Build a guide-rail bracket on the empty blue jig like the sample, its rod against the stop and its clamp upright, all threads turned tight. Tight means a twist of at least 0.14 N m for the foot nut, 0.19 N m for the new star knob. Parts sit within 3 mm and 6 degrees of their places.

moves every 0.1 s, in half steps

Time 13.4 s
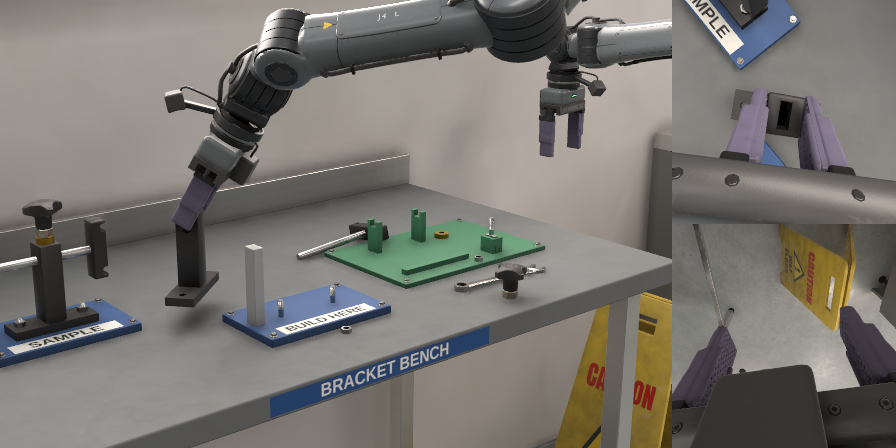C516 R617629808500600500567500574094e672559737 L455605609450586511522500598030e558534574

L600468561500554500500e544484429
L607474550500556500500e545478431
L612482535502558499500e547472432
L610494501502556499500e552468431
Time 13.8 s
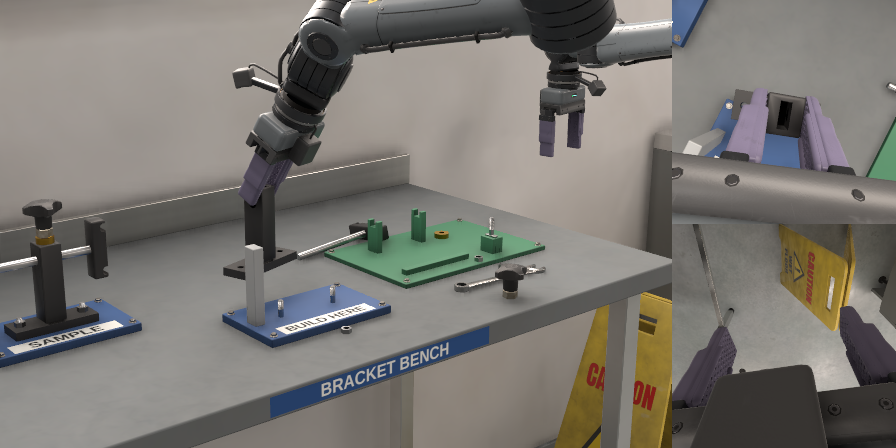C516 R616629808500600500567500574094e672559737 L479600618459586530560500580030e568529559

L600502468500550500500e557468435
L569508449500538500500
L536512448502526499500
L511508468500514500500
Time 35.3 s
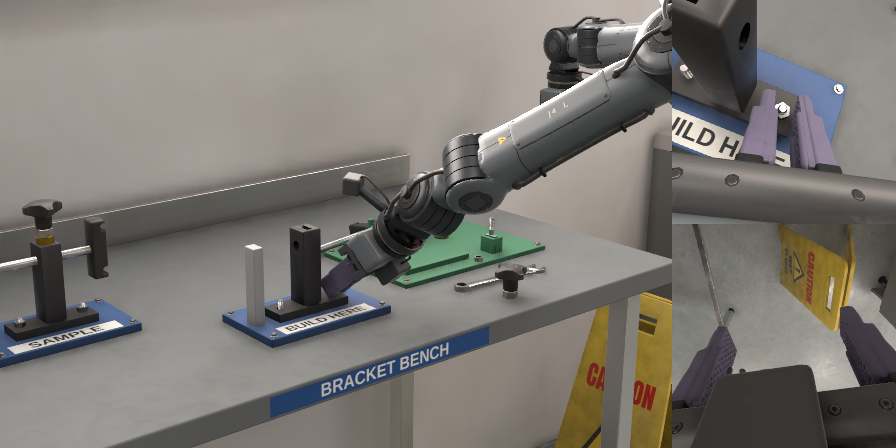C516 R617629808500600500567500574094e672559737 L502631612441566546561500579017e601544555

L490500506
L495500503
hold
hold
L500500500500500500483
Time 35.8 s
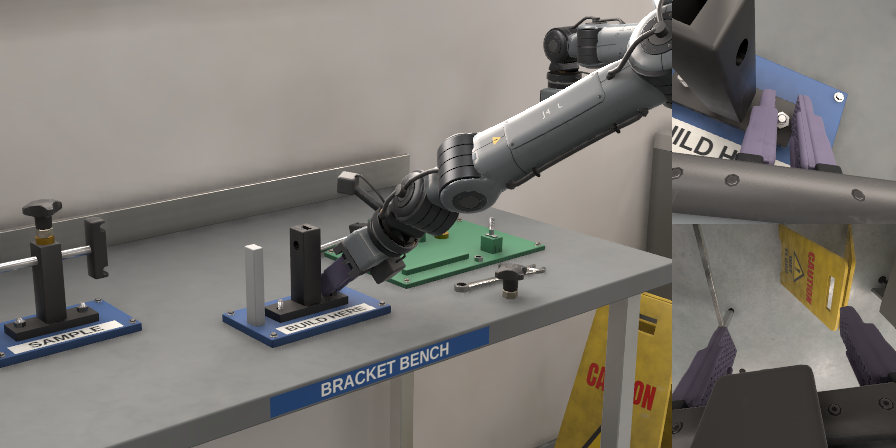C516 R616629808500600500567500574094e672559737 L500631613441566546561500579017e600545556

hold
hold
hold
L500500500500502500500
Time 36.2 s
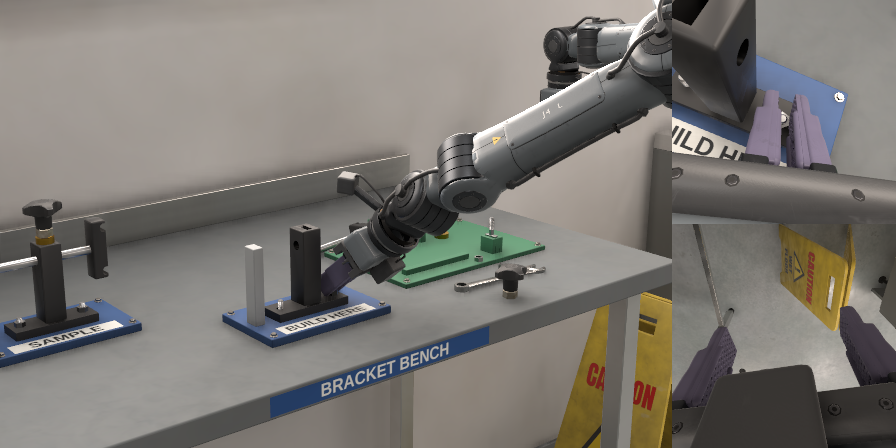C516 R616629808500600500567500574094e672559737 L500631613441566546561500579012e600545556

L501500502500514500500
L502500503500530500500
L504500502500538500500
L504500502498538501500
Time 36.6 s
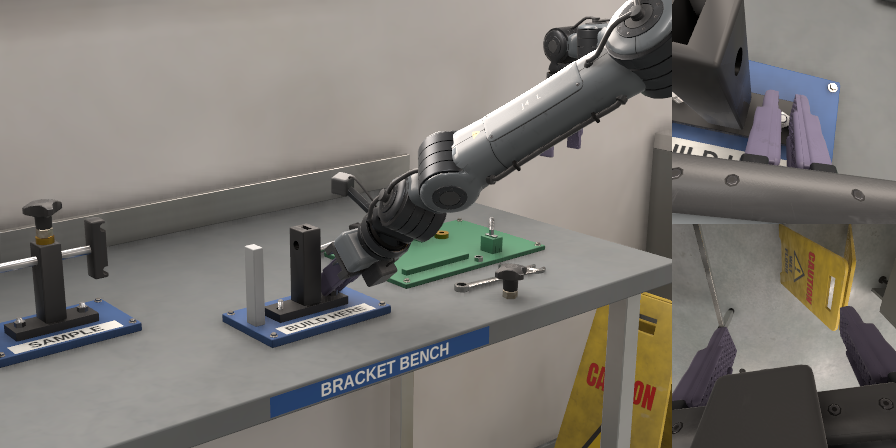C516 R616629808500600500567500574094e672559737 L500631613451566557576500565012e593541554

L504502502498538501500
L504502502499538498500e446480507
L504502502499538498500
L503502501498536501500
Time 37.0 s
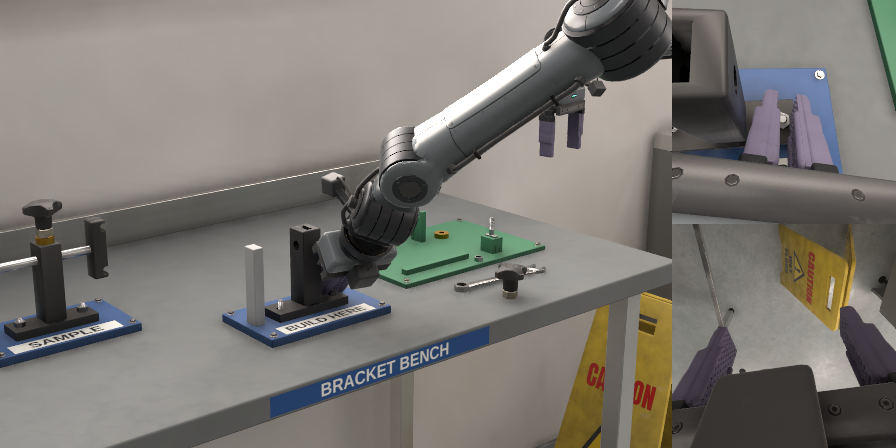C516 R616629808500600500567500574094e672559737 L501631614469566568591500541014e582536555

L503500501498522501500
hold
L500500500500502500500
hold
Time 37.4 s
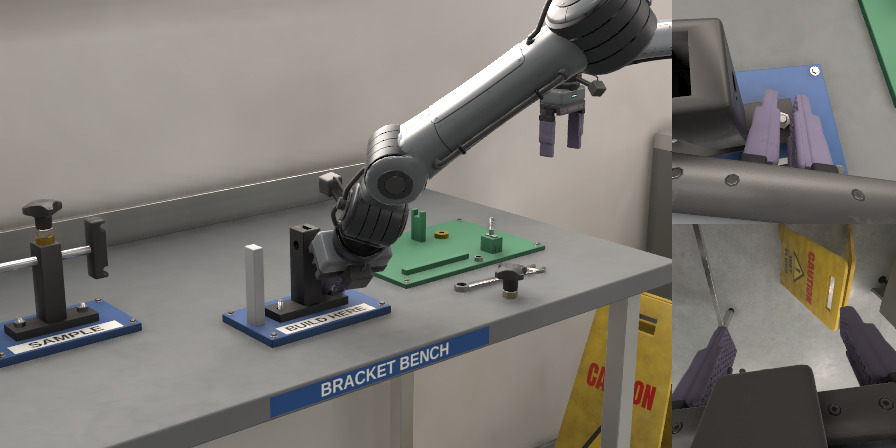C516 R616629808500600500567500574094e672559737 L501631614473566570593500536013e577535556

hold
L500500500500502500510
L500500500500502500504
hold
hold
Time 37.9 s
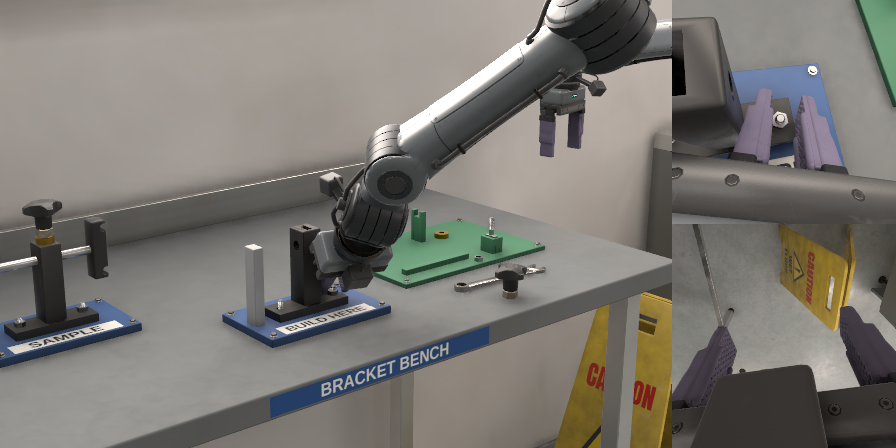C516 R617629808500600500567500574094e672559737 L502631614474566570594500535023e577534556

hold
hold
hold
hold
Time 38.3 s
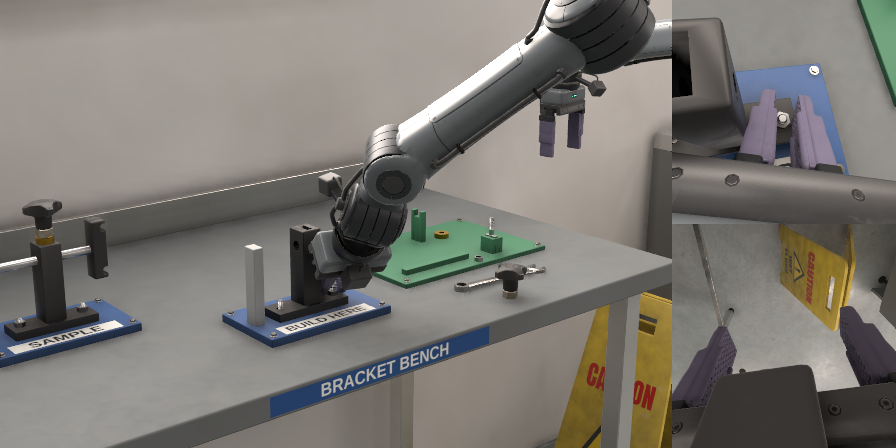C516 R616629808500600500567500574094e672559737 L501631614474566570594500535017e577534557

L504476491
L515454486500498500500
L546456514500490500503
L579470550500484500508e593504460
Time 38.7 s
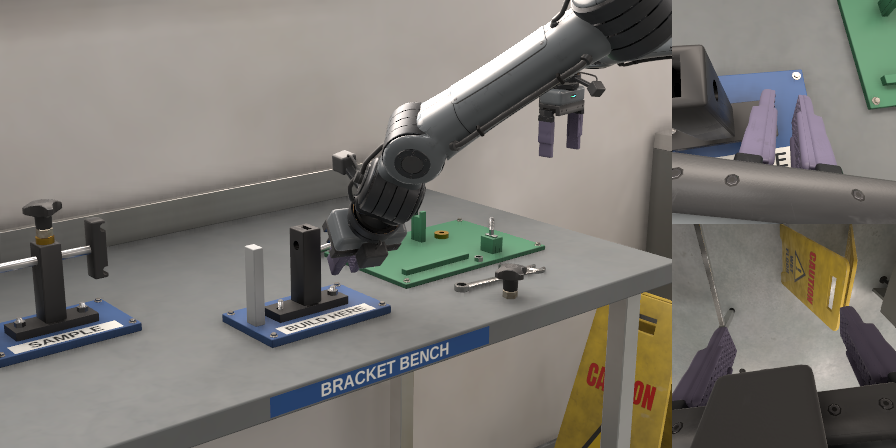C516 R616629807500600500567500574094e672559737 L508623615471567568592500539017e583530550

L597482572500478500500
L596488577501474502513
L594492578501472502500
L595496580502470499500
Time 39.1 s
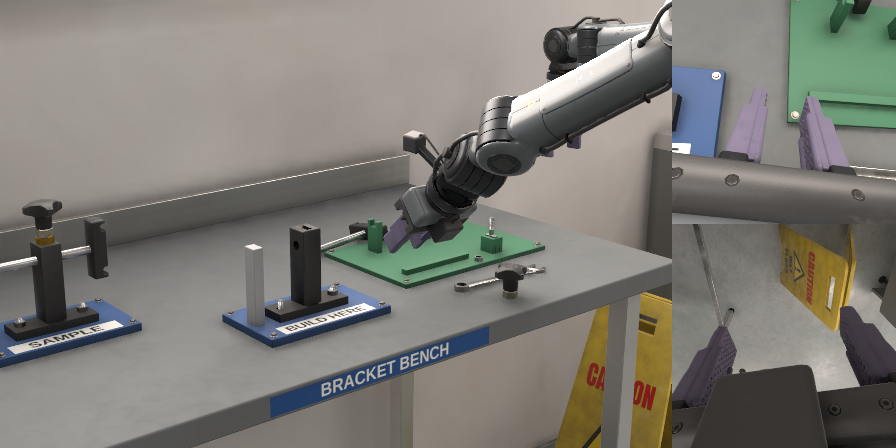C516 R616629808500600500567500574094e672559737 L529621632457567561582500557030e606535547

L596500582502470499500e610546534
L596502582500470500500e614548550
L598506581500472500500e610544562
L593508579501476502503e575534555
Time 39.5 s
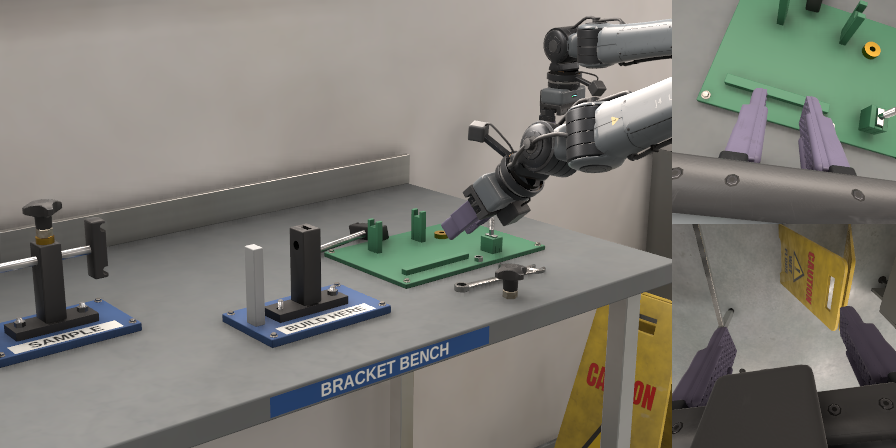C516 R617629808500600500567500574094e672559737 L551622650445567551568500574030e630545557

L577516565501482502500e533526539
L556520546500486500500e505520527
L528514523e498512515
L509506506e498504504
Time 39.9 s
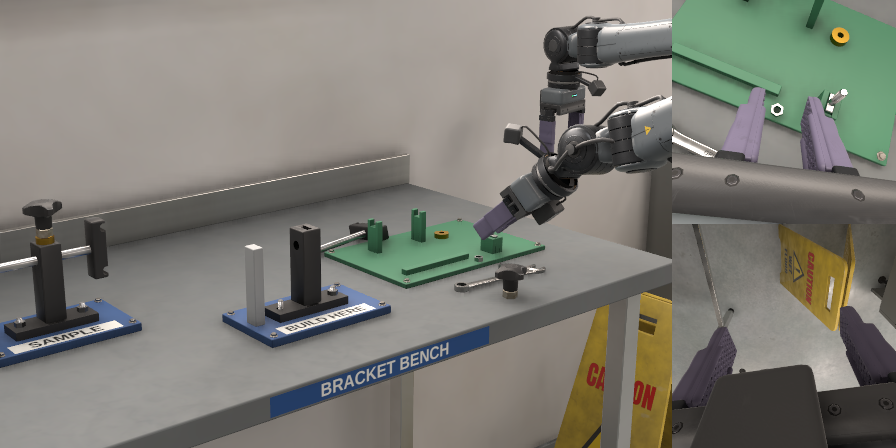C516 R617629808500600500567500574094e672559737 L561625659441567546562500579033e634549563

hold
hold
hold
hold
L494510501500498500494e482506501
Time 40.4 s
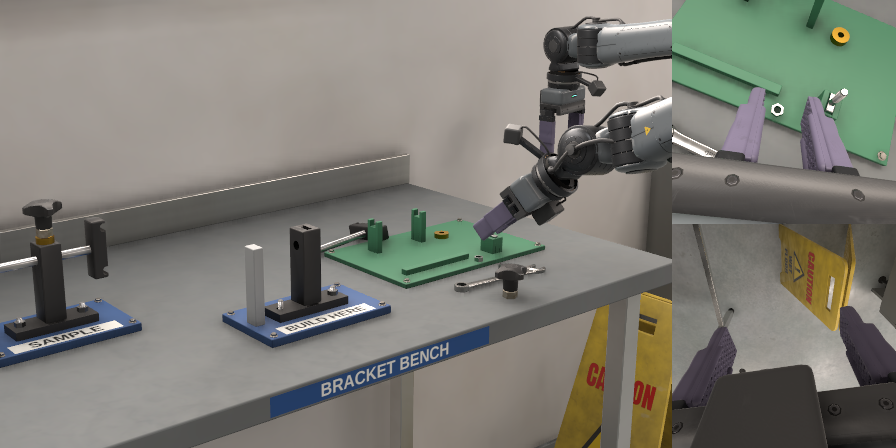C516 R616629808500600500567500574094e672559737 L561625658441567546561500579033e634550563

L489524505500498500491e465512505
L485532509500498500500e468516513
L484536512e468518517
L488532512e468516513
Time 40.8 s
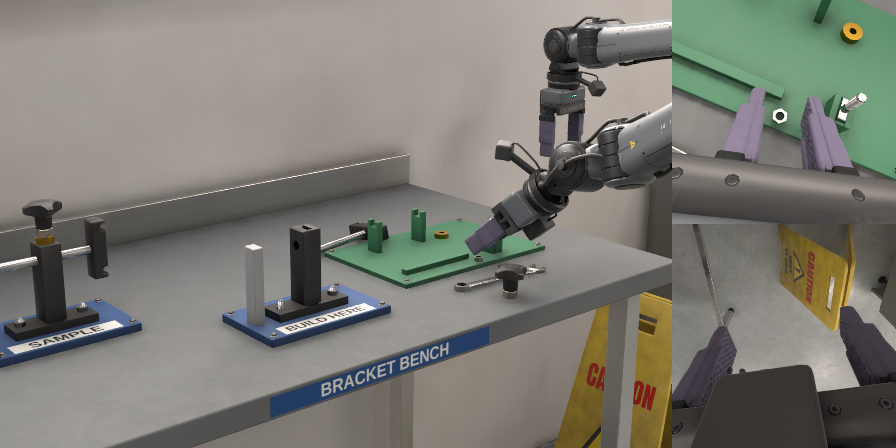C516 R617629808500600500567500574094e672559737 L557632661440566545560500580033e627553565

L490524506e473510509
L492516502e485506507
L497508502e493504504
Le499502503
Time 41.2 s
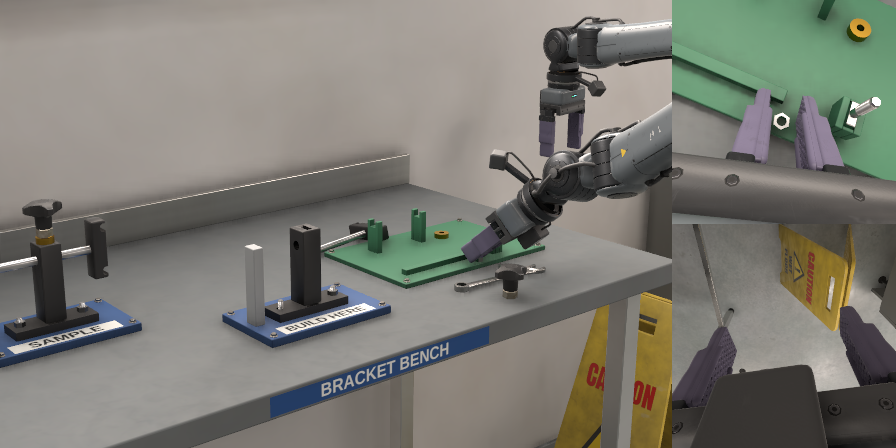C516 R616629808500600500567500574094e672559737 L556635661441567545560500580024e623555567

hold
L500502500
L500502500500500500475
hold
hold
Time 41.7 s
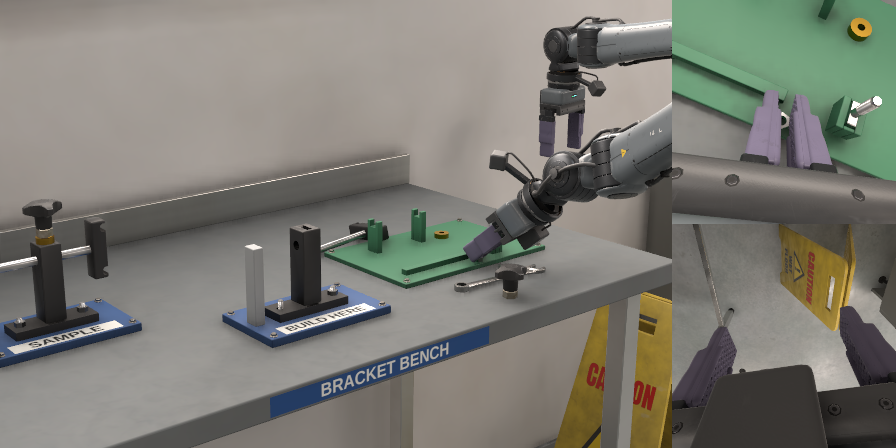C516 R616629808500600500567500574094e672559737 L556635661441567545560500580012e623554567

hold
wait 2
L491482485
L480468463
L461466432500504500500
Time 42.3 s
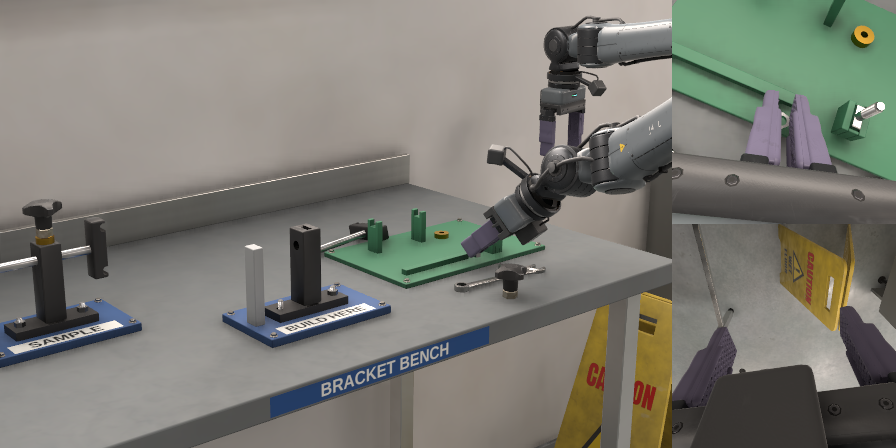C516 R617629808500600500567500574094e672559737 L554632658441567545560500580012e622552563

L446474411500506500500
L437478400500506500500
L436482398500506500500
L434486399500506500500e454434451
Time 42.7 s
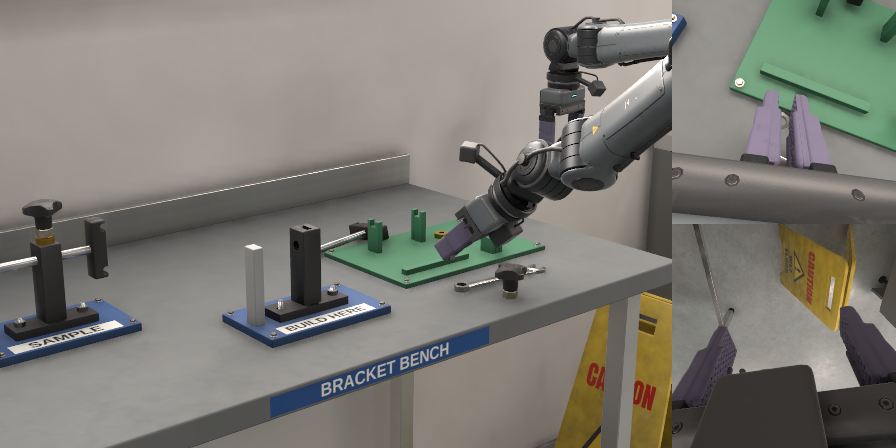C516 R616629808500600500567500574094e672559737 L541627637443567548564500577012e610537548

L431490402500506500500
L428490404500506500500
L426492405500506500500
L422494407498506501500
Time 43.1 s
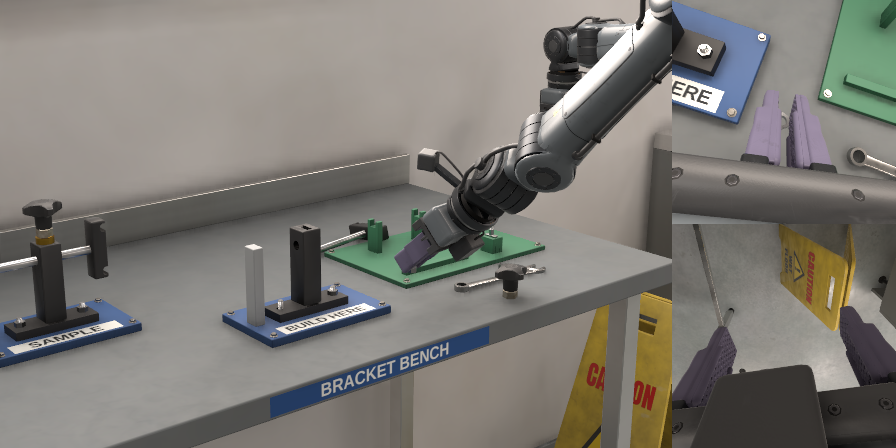C516 R616629808500600500567500574094e672559737 L526625615445567551568500574012e600524541

L418494412498506501500
L412496417500506500500
L406500426500506500500e452496513
L399504445500506500500e446514526
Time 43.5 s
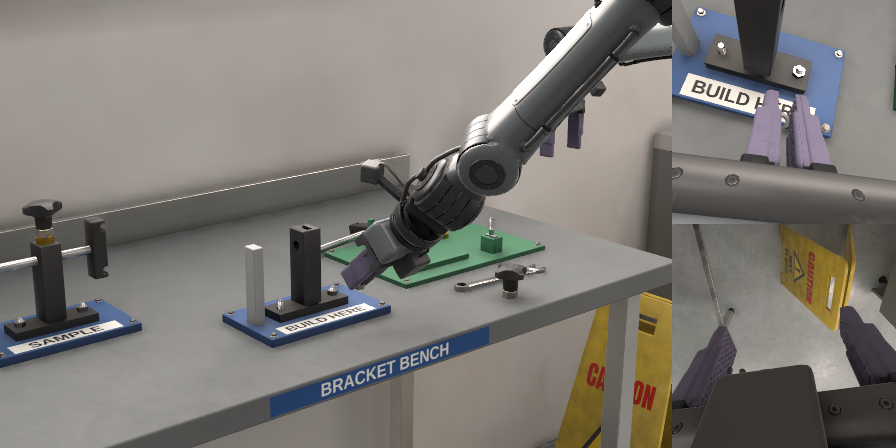C516 R616629808500600500567500574094e672559737 L507624597448567553571500570012e589520541

L394508468500506500500
L410510498
L433510520498502501500
L469508519
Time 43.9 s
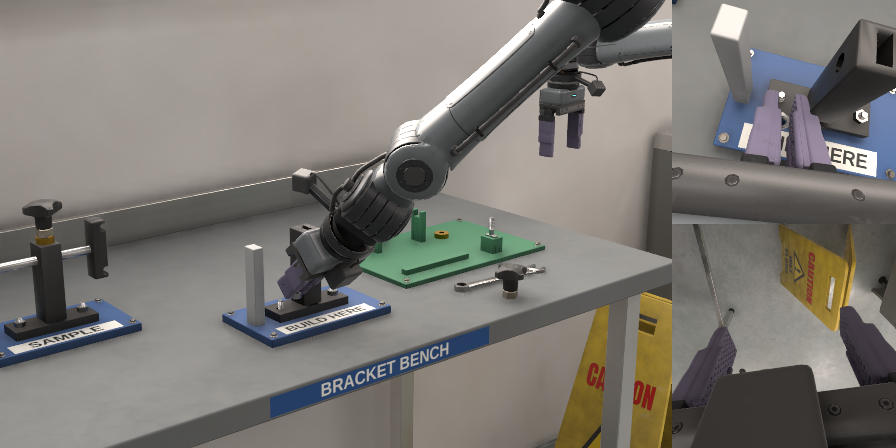C516 R616629808500600500567500574094e672559737 L487626595449566555574500568012e577525550

L491502508
L502502499
hold
hold
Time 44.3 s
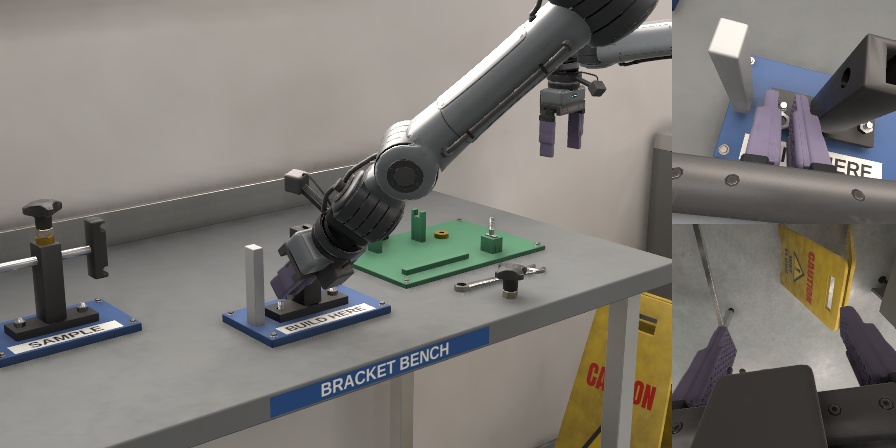C516 R616629808500600500567500574094e672559737 L486626596449566555574500568012e576526551

hold
L498500504
L494500506
L490502511502500499500
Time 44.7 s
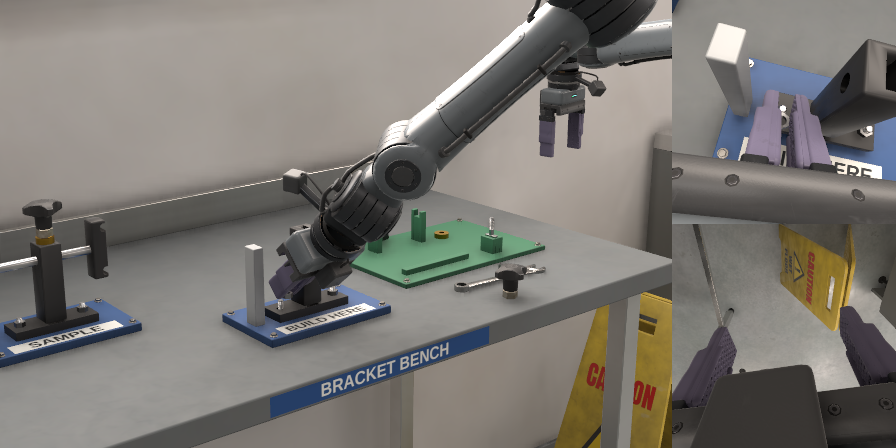C516 R616629808500600500567500574094e672559737 L485626597449566555574500568012e576526551

L488502514
L489502516
L491504512
L496504505
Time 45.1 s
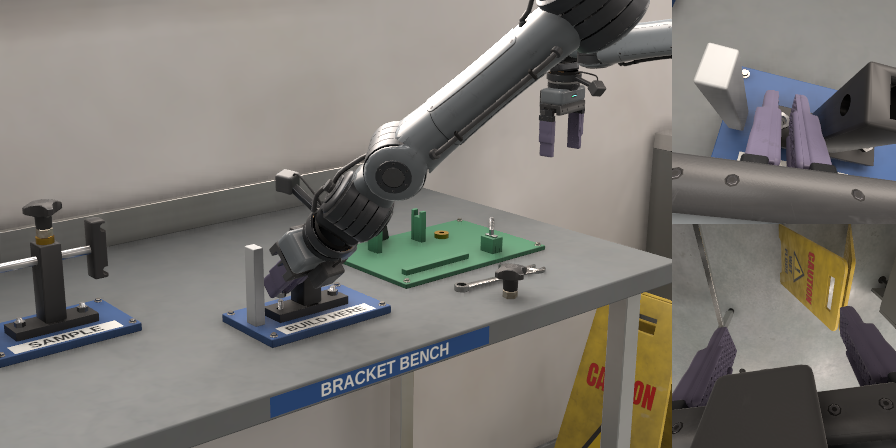C516 R616629808500600500567500574094e672559737 L483627600449566555574499568012e574528553

L498504501
hold
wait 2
L500500500
L500502500
